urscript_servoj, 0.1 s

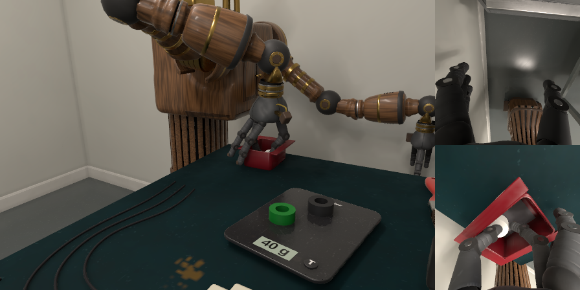R joints -12 111 129 -76 69 -16, 377 -382 805, -7 5 -100, -59 -81 0, 10, tips 0 -17 145, 23 84 142, 0 11 147, -23 88 141. L joints 48 0 50 0 -98 90, 699 237 605, 0 0 -100, 0 -100 0, 126, tips 0 76 145, 23 -74 147, 0 -74 147, -23 -74 147. Torso joints 531. Camera 710 -1101 1077, -53 79 -30, 84 55 -3
servoj([-0.2080, 1.9394, 2.2502, -1.3258, 1.1989, -0.2830]) # right
rq_move(235) # right
set_thumb([0.000, -0.017, 0.145]) # right
set_index([0.023, 0.084, 0.142]) # right
set_middle([0.000, 0.011, 0.147]) # right
set_ring([-0.023, 0.088, 0.141]) # right
servoj([0.8318, 0.0003, 0.8696, 0.0001, -1.7017, 1.5708]) # left
rq_move(0) # left
set_thumb([0.000, 0.076, 0.145]) # left
set_index([0.023, -0.074, 0.147]) # left
set_middle([0.000, -0.074, 0.147]) # left
set_ring([-0.023, -0.074, 0.147]) # left
set_torso([0.531])

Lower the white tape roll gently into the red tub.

servoj([-0.2112, 1.9440, 2.2496, -1.3239, 1.1943, -0.2836]) # right
rq_move(222) # right
set_thumb([0.000, -0.021, 0.145]) # right
set_index([0.023, 0.085, 0.142]) # right
set_middle([0.000, 0.013, 0.147]) # right
set_ring([-0.023, 0.088, 0.140]) # right
servoj([0.8324, 0.0003, 0.8680, 0.0003, -1.7010, 1.5708]) # left
